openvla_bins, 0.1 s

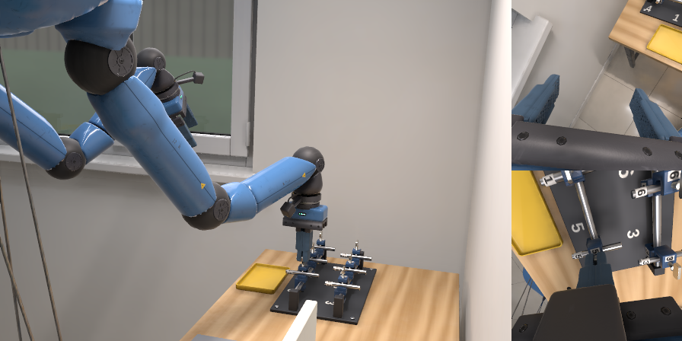R 113 201 1523, -3 98 20, 93 10 -35, 3. L -173 -101 1714, 39 74 55, 5 58 -81, 94. Camera 610, 3 -98 -20

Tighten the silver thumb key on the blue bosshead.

128 128 128 126 170 137 12 128 128 128 128 128 128 255
